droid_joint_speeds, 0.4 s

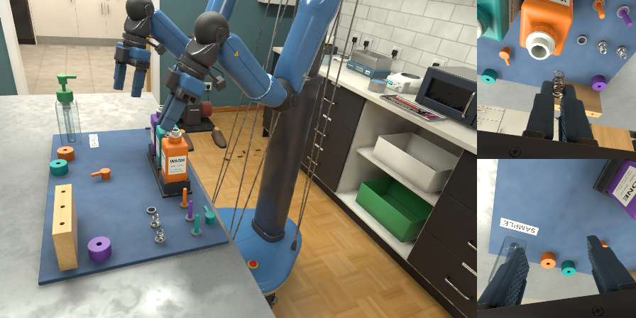R joints -20 18 107 0 -111 0, 536 -50 193, 24 8 -97, -34 94 0, 68. L joints 6 11 120 6 -105 -11, 545 245 214, 43 -5 -90, 12 99 1, 12. Torso joints 782. Base. Camera 830 881 532, -54 -68 -50, -82 57 12

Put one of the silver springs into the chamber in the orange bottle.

[0.00, 0.00, 0.00, 0.00, 0.00, 0.00, 0.27, -0.17, -0.10, 0.21, -0.15, -0.13, 0.28, 0.90, 0.000, 0.000, 0.000, 0.000]
